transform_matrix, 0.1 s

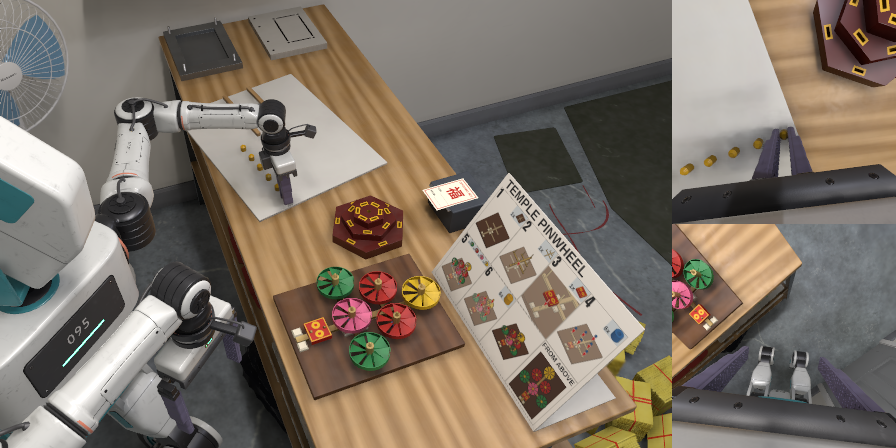R 372 32 236, 0 0 -100, 0 -100 0, 128. L 146 660 22, 5 5 -100, 74 -68 0, 15. Base. Camera 782 -337 1160, -31 62 -73, 90 44 0
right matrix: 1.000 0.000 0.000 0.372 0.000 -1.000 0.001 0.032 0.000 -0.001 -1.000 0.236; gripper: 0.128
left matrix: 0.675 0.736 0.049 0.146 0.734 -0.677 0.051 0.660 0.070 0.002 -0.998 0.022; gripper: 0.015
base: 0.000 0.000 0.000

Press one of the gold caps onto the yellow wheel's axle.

right matrix: 1.000 0.000 0.000 0.372 0.000 -1.000 0.000 0.032 0.000 0.000 -1.000 0.236
left matrix: 0.675 0.736 0.049 0.146 0.734 -0.677 0.050 0.660 0.070 0.002 -0.998 0.030; gripper: 0.000
